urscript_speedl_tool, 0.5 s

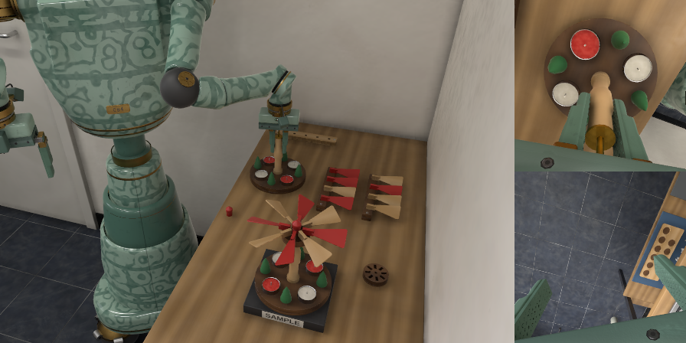R -472 532 726, 0 100 0, 97 0 22, 110. L 62 728 1122, 1 100 -1, -99 1 14, 23. Base. Camera 1631, 0 59 81, 100 0 0

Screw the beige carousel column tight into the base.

speedl(in_tool([0.000, 0.000, 0.000, 0.00, 0.00, 0.00]), a=5) # right
rq_move(0) # right
speedl(in_tool([0.000, -0.002, -0.001, -0.02, 0.00, -0.22]), a=5) # left
rq_move(177) # left
set_base([0.000, 0.000, 0.000])
